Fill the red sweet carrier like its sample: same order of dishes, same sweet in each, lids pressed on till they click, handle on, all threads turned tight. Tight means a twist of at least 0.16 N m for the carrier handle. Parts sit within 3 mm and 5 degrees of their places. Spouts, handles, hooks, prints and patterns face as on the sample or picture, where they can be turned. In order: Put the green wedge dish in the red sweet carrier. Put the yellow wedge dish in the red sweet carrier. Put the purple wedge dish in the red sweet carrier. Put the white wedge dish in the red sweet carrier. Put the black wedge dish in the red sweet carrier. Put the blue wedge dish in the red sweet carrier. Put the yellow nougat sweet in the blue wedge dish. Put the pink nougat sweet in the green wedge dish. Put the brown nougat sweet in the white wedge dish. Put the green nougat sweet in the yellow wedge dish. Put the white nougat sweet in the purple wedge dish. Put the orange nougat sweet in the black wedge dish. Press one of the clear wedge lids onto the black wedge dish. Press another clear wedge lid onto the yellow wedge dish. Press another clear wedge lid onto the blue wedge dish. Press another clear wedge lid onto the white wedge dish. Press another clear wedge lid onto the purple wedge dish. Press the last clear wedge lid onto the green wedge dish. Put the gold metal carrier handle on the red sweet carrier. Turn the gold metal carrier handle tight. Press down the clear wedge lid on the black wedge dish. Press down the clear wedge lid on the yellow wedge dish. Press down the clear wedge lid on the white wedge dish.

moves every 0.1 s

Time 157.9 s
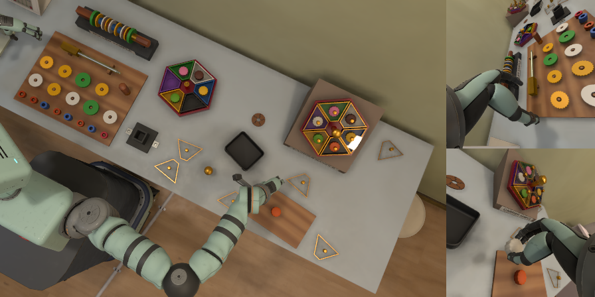C581 R539791268501600500591499542029t513519605i520561605m505560605e475724201 L333782393500600500401500490067t513501604i520421605m506420605e255745344

R461494543500495501500
R460499544500495501500
R459500543501495500500
R459500544501495500500
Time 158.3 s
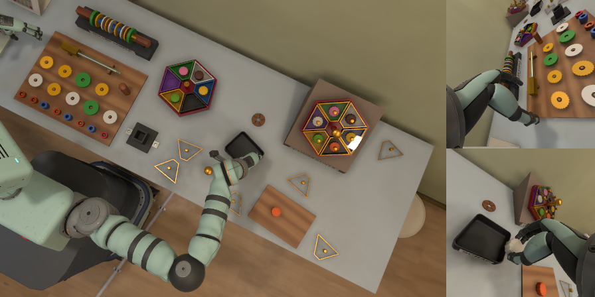C581 R522791288501600500587499548029t513519605i520561605m505560605e478725206 L333782393500600500401500490067t513501604i520421605m506420605e255745345

R459499544500495501500
R459499543500495501500
R459500543501495501500
R459499543501495501500e511503543
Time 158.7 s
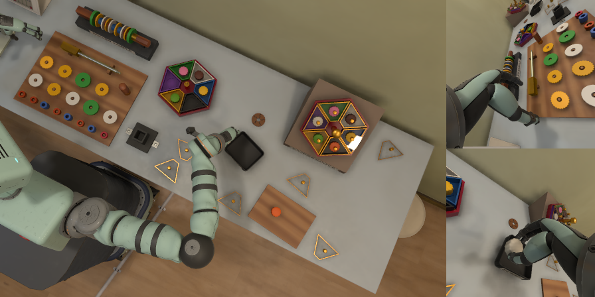C581 R503791308500600500584500555029t513519605i520561605m505560605e484728220 L333782393500600500401500490067t513501604i520421605m506420605e255745344

R459499544500495500500
R459499544500495500500
R459499543501495500500
R459499543501495500500t499508498
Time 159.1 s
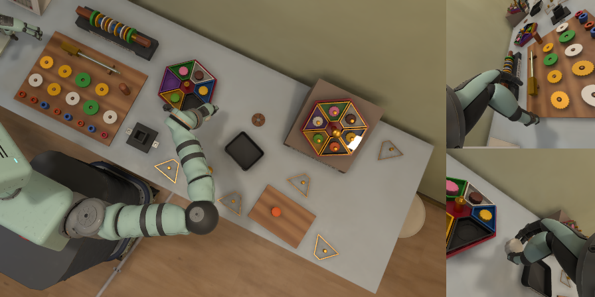C581 R485791329500600500579500561029t513519605i520561605m505560605e487729240 L333782393500600500401500490067t513501604i520421605m506420605e255745344

R459499543500494501500e494503554
R459498543500495501500e489503555
R459498543501495500500e485504554
R459499543501495500500e481504552
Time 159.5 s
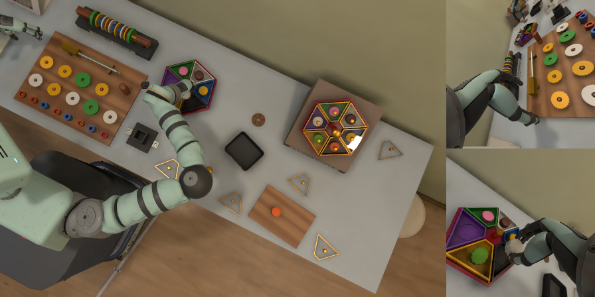C581 R467791349500600499574500567029t512519604i520561605m505561605e483730263 L333782393500600500401500490067t513501604i520421605m506420605e255745344

R461502541501495500500e478506549
R468513534501496500500
R477524524501497500500
R489525512
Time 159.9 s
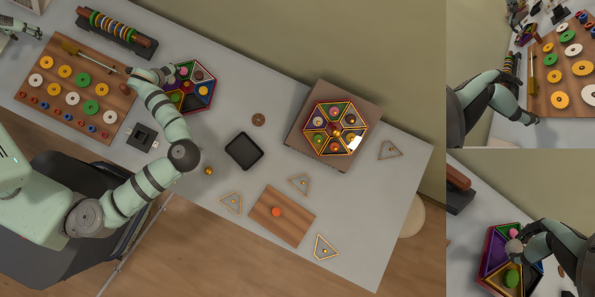C581 R454798363500600499571500571029t512519604i520561605m505561605e475734281 L333782393500600500401500490067t513501604i520421605m506420605e255745344

R498519503
R501510499
hold
Rt501508499
hold
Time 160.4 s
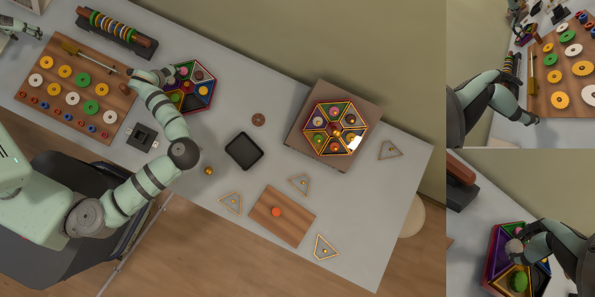C581 R454802364500600500571500571029t512519604i520561605m505561605e474738283 L333782393500600500401500490067t513501604i520421605m506420605e255745344

hold
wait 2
R500498498
hold
R501498498
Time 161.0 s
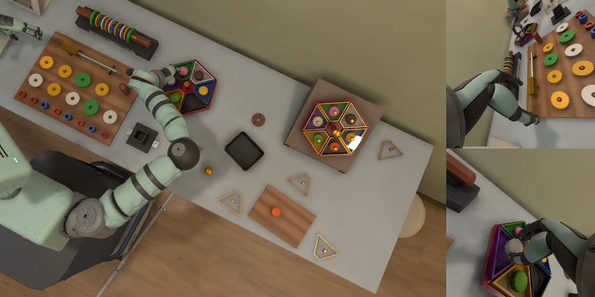C581 R454802364500600500571500571029t512519605i520561605m505560605e474738283 L333782393500600500401500490067t513501604i520421605m506420605e255745344

hold
hold
hold
R500502498
R500507498
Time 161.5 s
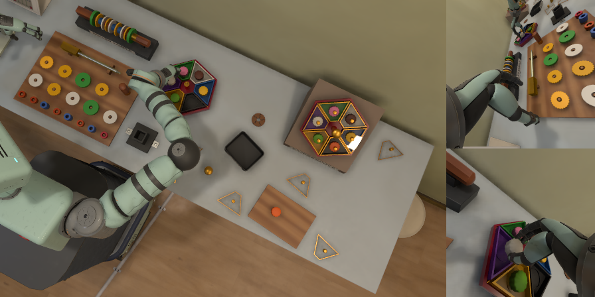C581 R454803363500600500571500571029t512519605i520561605m505560605e474738283 L333782393500600500401500490067t513501604i520421605m506420605e255745344

R500509499500499501500
R500510499
R501509498
R501507498
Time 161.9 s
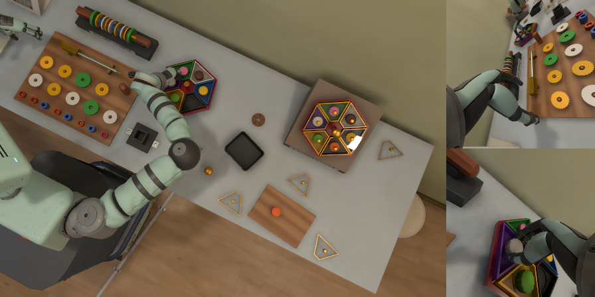C581 R454808363499600500570501571029t512519605i520561605m505560605e474741283 L333782393500600500401500490067t513501604i520421605m506420605e255745344

hold
hold
R500500499
hold
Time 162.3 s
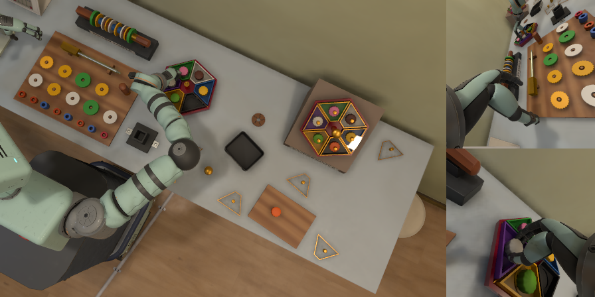C581 R454809363499600500570500571029t513519605i520561605m505560605e474742283 L333782393500600500401500490067t513501604i520421605m506420605e255745344

hold
R501499499
R501498499t501506499i500498500m500497500
Rt500502500i500499500m500499500
Rt500499500i500501500m500501500
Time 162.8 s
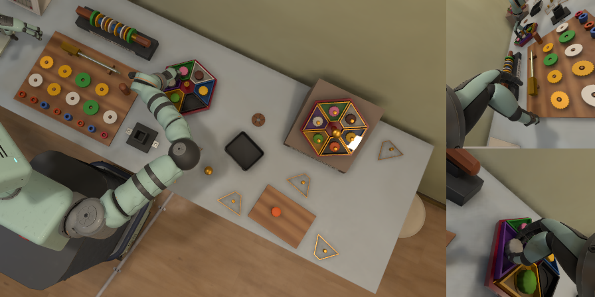C581 R454808363499600500570501571030t513518605i520561605m505560606e474742283 L333782393500600500401500490067t513501604i520421605m506420605e255745344

Rt500499500i500501500m500502500
Rt500499500i500502500m500503500
Rt500498500i500503500m500504500
hold
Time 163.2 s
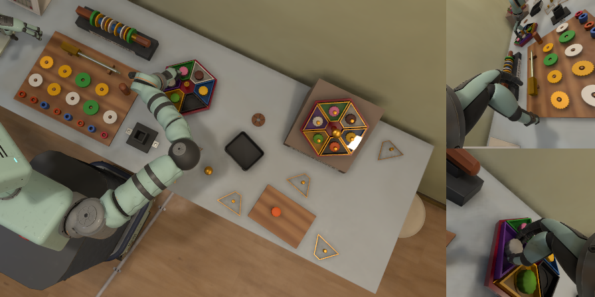C581 R454808363499600500570501571033t513516605i520562605m505561605e474742283 L333782393500600500401500490067t513501604i520421605m506420605e255745344

hold
Ri500502500m500503500
Rm500503500
Ri500502500
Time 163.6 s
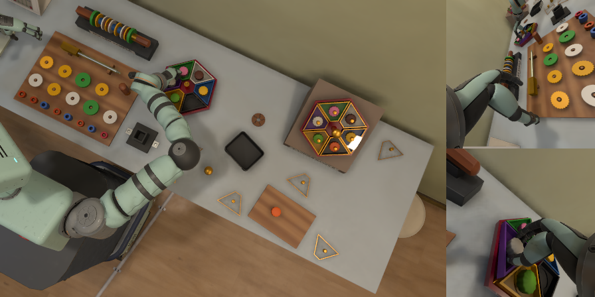C581 R454808363499600500570500571036t513515605i520564605m505563605e474742283 L333782393500600500401500490067t513501604i520421605m506420605e255745344

hold
R500498498m500502501
R500492498
R501483498m500502501
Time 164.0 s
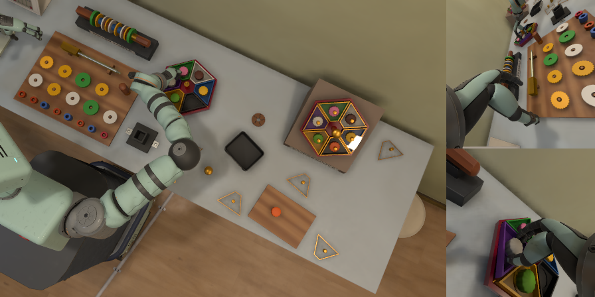C581 R454807363499600500570500571038t513515605i520565605m505565605e474741283 L333782393500600500401500490067t513501604i520421605m506420605e255745344

R502470497t500499500i500499500m500499500
R504461492500498500500i500498500
R514464479500494500500t500500499
R525473465500491500500
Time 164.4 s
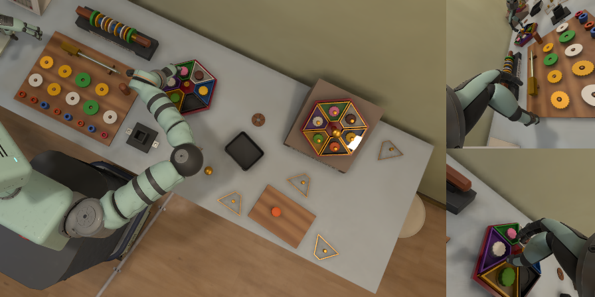C581 R457793359500600500567500574037t513514605i520564605m505564605e478733276 L333782393500600500401500490067t513501604i520421605m506420605e255745344

R532484456500489500500e522491450
R534492452500487500500e520493442
R534496451499487500500
R534496452499487500500
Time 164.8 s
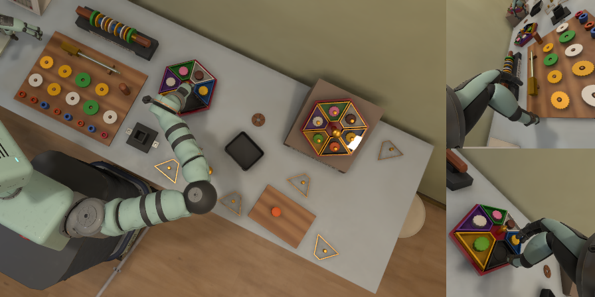C581 R471789339500600500552500585037t513515604i520563605m505564605e486730250 L333782393500600500401500490067t513501604i520421605m506420605e255745344

R531496456499488500500
R527496462500490500500
R520497472500493501500
R513499482499495501500
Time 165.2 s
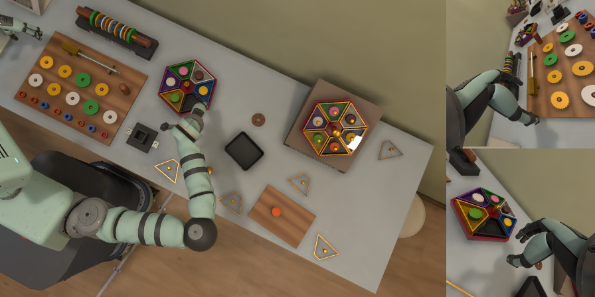C581 R482787323500600501539500592037t513515604i520563605m505564605e486728229 L333782393500600500401500490067t513501604i520421605m506420605e255745344

R507499491
hold
hold
hold
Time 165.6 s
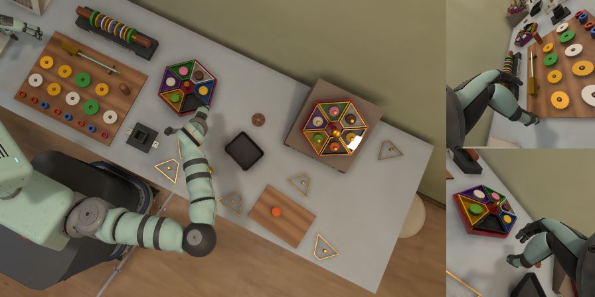C581 R484787321499600500537501593037t513515604i520563605m505564605e486728226 L333782393500600500401500490067t513501604i520421605m506420605e255745344

R500499498 B500498500
B501493500
B501486500
B502478501
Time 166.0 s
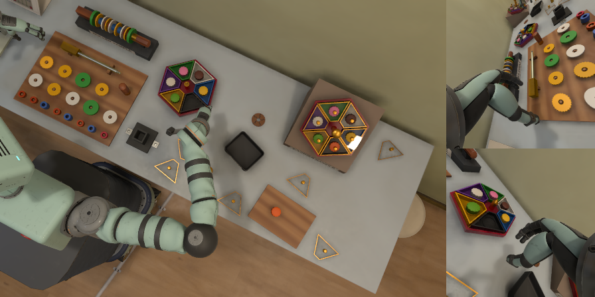C581 R486787321500600499537501593037t513515604i520563605m505564605e488728224 L336783393501600500401500490067t513501604i520421605m506420605e257745344

R504501494501500500500 B503470502
B504463501
B503457499
B503452497
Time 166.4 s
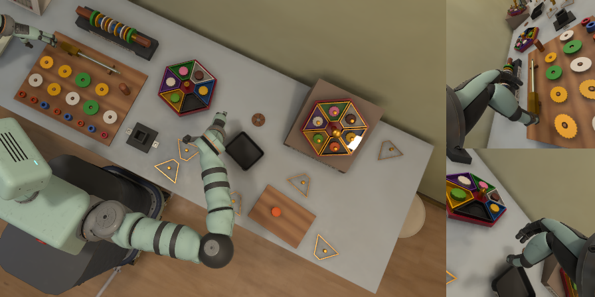C581 R500784312501600501536499593037t513515604i520563605m505564605e502727216 L348780383501600501401501489067t513501604i520421605m506420605e270743337

B502446495
B504442499
B508439502
B508437502
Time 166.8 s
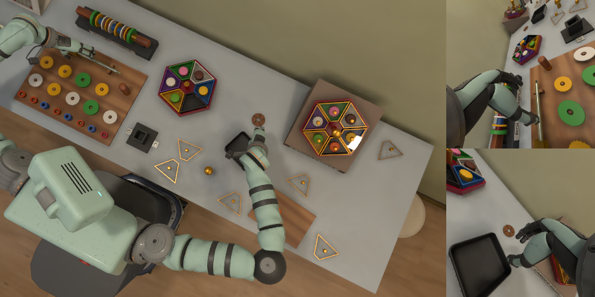C581 R532791304498600499537501593037t513515604i520563605m505564605e527729210 L382783376498600500401498490067t513501604i520421605m506420605e298747329

B506436501
B505434500
B505432499
B505430499
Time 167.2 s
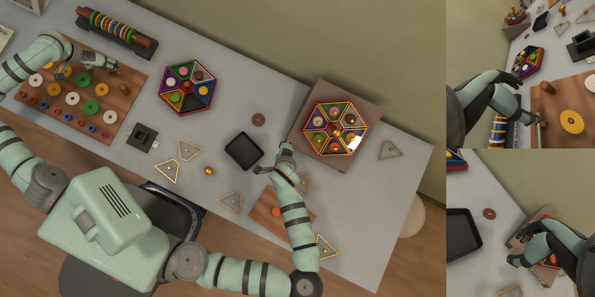C581 R555787291500600500537500593037t513515604i520563605m505564605e554728199 L404782362500600501401500490067t513501604i520421605m506420605e323745316

B506430499
B506431501
B508429506
B506431502
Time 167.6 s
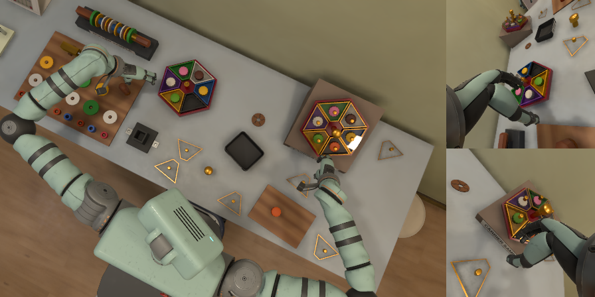C581 R586786277500600502537498593037t513515604i520563605m505564605e582727188 L435778349499600503401500490067t513501604i520421605m506420605e349743304

B501437500
B503448499
B506454498
B505458498
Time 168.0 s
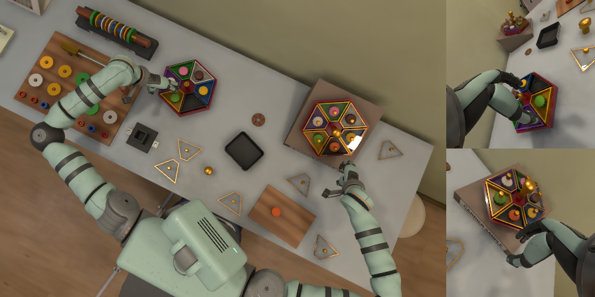C581 R606789273500600499537501593037t513515604i520563605m505564605e606728179 L455783345500600500401500490067t513501604i520421605m506420605e375746296

B503464498
B502470499
B502477499
B501485500
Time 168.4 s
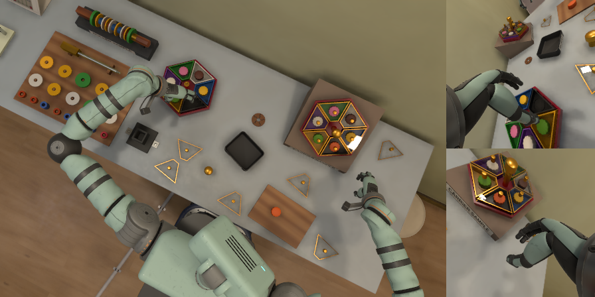C581 R617787266500600500537500593037t513515604i520563605m505564605e618728172 L466782337500600501401500490067t513501604i520421605m506420605e388745290

B501492500
hold
hold
hold
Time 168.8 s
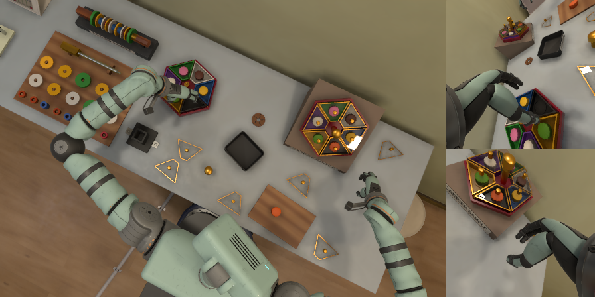C581 R618787265500600500537500593037t513515604i520563605m505564605e620728171 L468782337500600501401500490067t513501604i520421605m506420605e390745289

hold
hold
hold
hold
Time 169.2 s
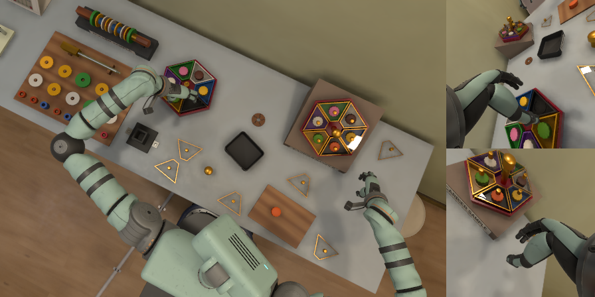C581 R619788266500600500537500593037t513515604i520563605m505564605e620728171 L468782338500600500401500490067t513501604i520421605m506420605e390745290

hold
L504499493500501500500t500497500i500504500m500503500
L511500486500502500500t500491500i500509500m500508500
L520501477500504500500t500487500i500512500m500512500
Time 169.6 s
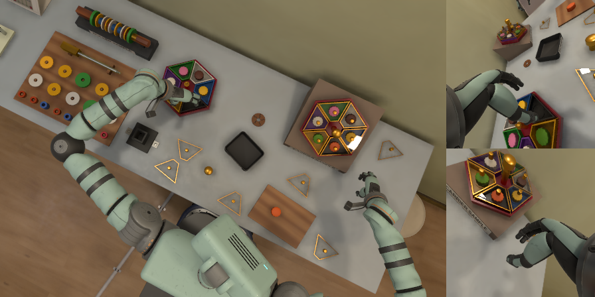C581 R618787266500600500537500593037t513515604i520563605m505564605e620728171 L471783333500600500400500492057t513495604i520427605m506426605e390745290

L527501469500506500500t500496500i500502500m500502500
L533501462500507500500t500492500i499504500m500504500
L537502457500507500500t500497500i500503500m500504500
L539503456500508499500t500496500i500503500m500503500
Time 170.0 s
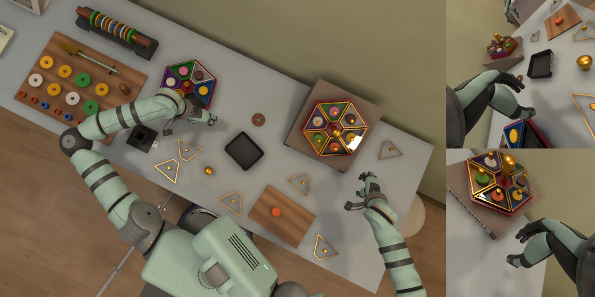C581 R618788266500600500537500593037t513515604i520563605m505564605e620728171 L486784316499600501400499503043t513488604i520432605m506432605e394749294

L539503456499508499500t501490499i500506500m500505499
L539503456499508500500t500499500i500501500m500501500
L539502455500508499500t500494500i500504500m500504500
L539502455500508499500t500504500i500499500m500500501
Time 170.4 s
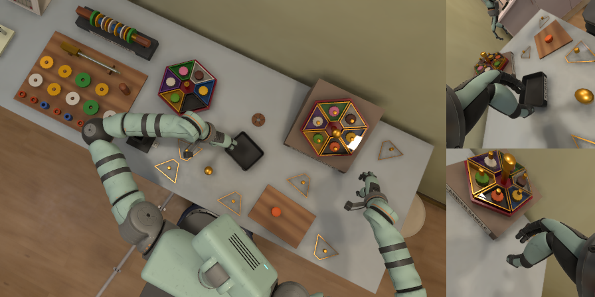C581 R618788266500600500537500593037t513515604i520563605m505564605e620728171 L504786297500600501401500515035t513483604i520436605m506435605e407755302

L539502456499508499500t500504500
L539503456499508500500
L539503456500508500500
L539502456500508499500
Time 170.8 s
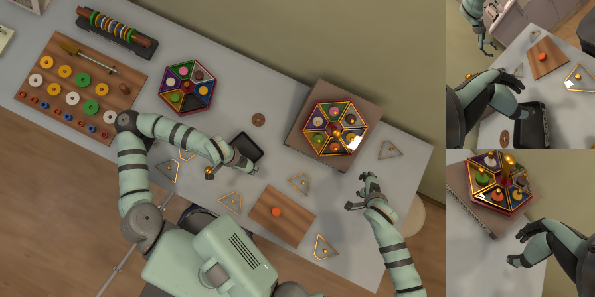C581 R619788266500600500537500593037t513515604i520563605m505564605e620728171 L521788277499600501404499527040t513487604i520434605m506434605e430759310

L539502455499508499500e559512504
L538503456500508499500e560511499
L538503456500508499500e559508494
L539503456500508499500e558507489
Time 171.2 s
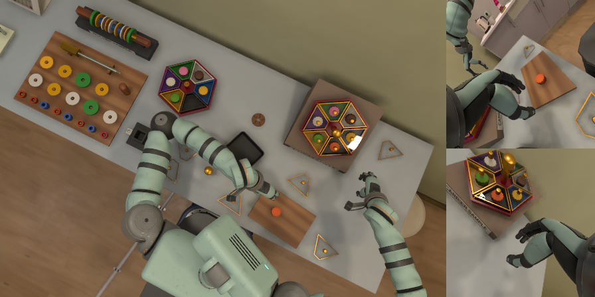C581 R619788265500600500537500593037t513515604i520563605m505564605e620728171 L538789258500600501408499538040t513487604i520434605m506434605e456762310

L538506458500507499500e554508484
L530516466499506499500e540516483
L521524475499505499500e525523484
L510524487e511523489
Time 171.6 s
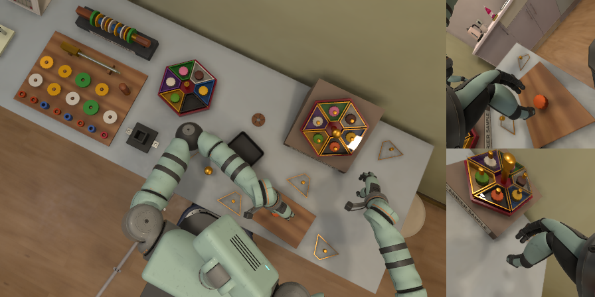C581 R619788265500600500537500593037t513515604i520563605m505564605e620728171 L550798244500600500411499546040t513487604i520434605m506434606e475767303

L502518496e501518494
L499509499e498510497
Le499503498
hold
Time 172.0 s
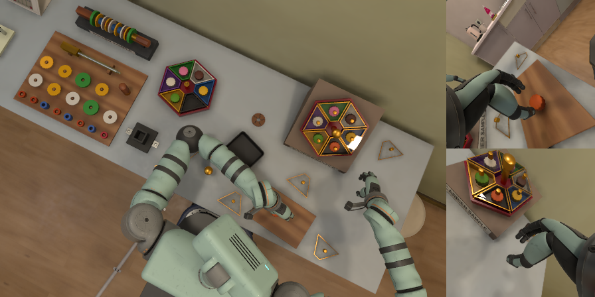C581 R619788265500600500537500593037t513515604i520563605m505564605e620728171 L550801244500600500411500546040t513487604i520434605m506434606e475772301

L499499500
hold
hold
hold
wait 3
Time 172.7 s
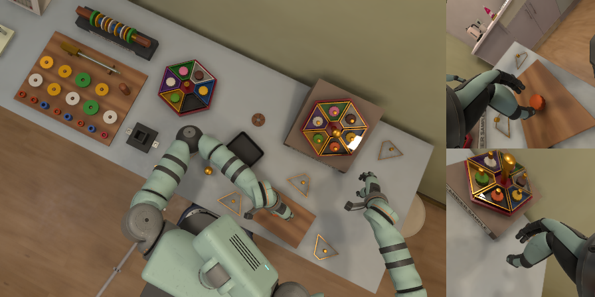C581 R619788265500600500537500593037t513515604i520563605m505564605e620728171 L550801244500600500411500546040t513487604i520434605m506434605e475772301

L499497500
L500496500
hold
hold
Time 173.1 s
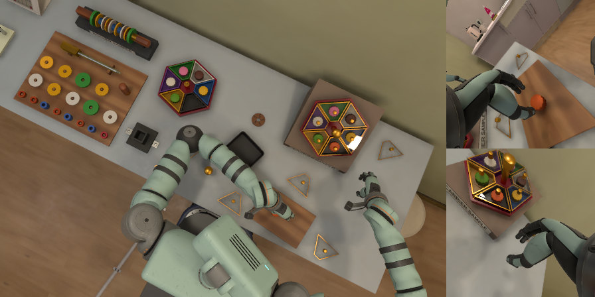C581 R619788265500600500537500593037t513515604i520563605m505564605e620728171 L551801244500600500411500546040t513487604i520434605m506434606e475771301

L499504499
L500510499
L500516498
L500519498
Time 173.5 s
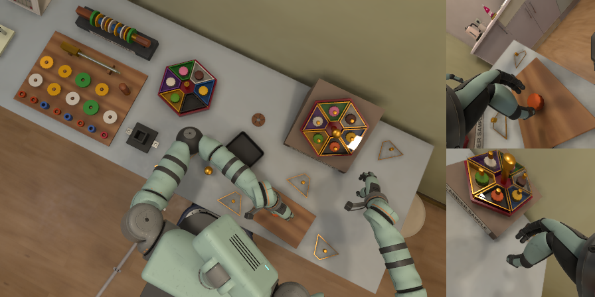C581 R619788265500600500537500593037t513515604i520563605m505564605e620728171 L551806244500600500411500546040t513487604i520434605m506434606e475775300

L500517498
L499512499
L499506500
hold
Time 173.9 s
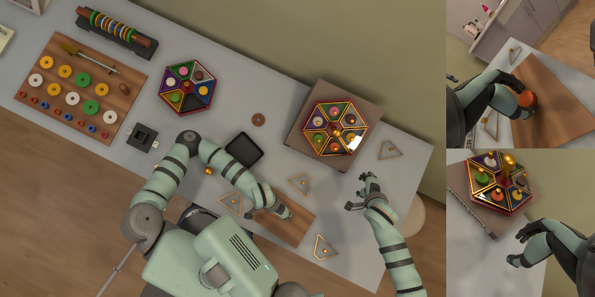C581 R619788265500600500537500593037t513515604i520563605m505564605e620728171 L551812243500600500411500546040t513487604i520434605m506434605e474779299

hold
Lt500497500i500503500m500503500
Lt500495500i500505500m500506500
hold
Lt500496500i500505500m500506500
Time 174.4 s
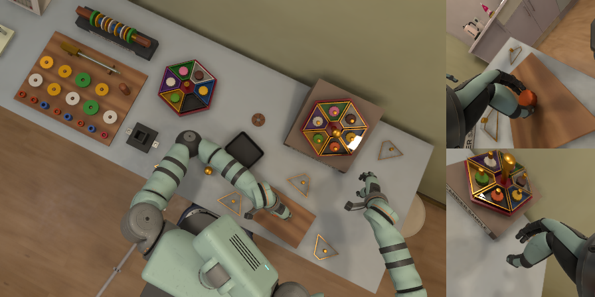C581 R619788265500600500537500593037t513515604i520563605m505564605e620728171 L552812243500600500411500546032t513484604i520438605m506439606e474779299

Lt500496500i500505500m500506500
Lt499500500i501500500m500501500
Lt500495500i500501500m500501499
Lt501493498i499501499m499502498
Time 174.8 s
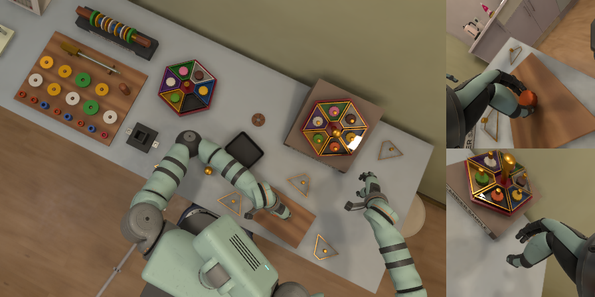C581 R619788265500600500537500593037t513515604i520563605m505564605e620728171 L552812243500600500411500546031t513484605i520440605m506441606e474779299

Lt501493499
Lt501493499i499504499m500505499
hold
Lt500494499i500505500
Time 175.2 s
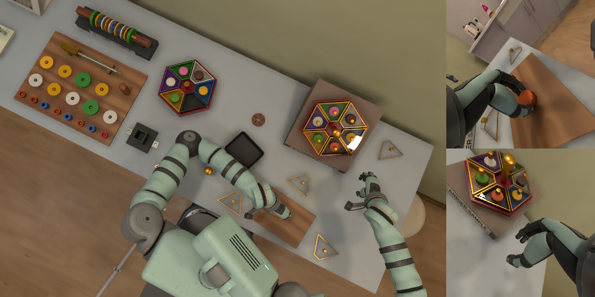C581 R619788265500600500537500593037t513515604i520563605m505564605e620728171 L552812243500600500411500546029t513482604i519440605m505442605e474779299

Lt500493499i500504500
L499497499
L499490499
L499481500
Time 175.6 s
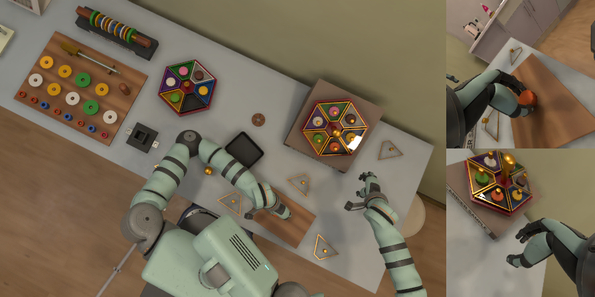C581 R619788265500600500537500593037t513515604i520563605m505564605e620728171 L552810243500600500411500546028t513482604i520441605m506442605e474778299

L498467501
L495457504500499501500
L484460517500493500500e487473515
L473469533500488500500e467480519
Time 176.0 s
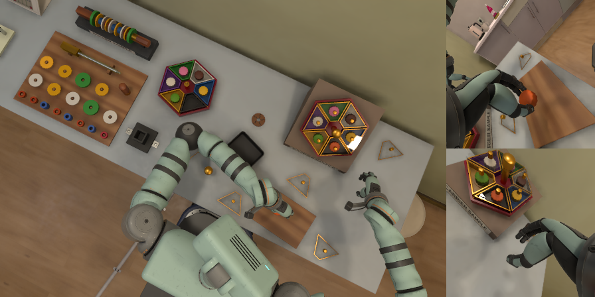C581 R619788265500600500537500593037t513515604i520563605m505564605e620728171 L549795247500600500409500542028t513483604i520441605m506442605e473766304

L465482542500485500500e453487518
L461494546500483500500e445494514
L461499548500483501500e441497510
L461500548500482501500
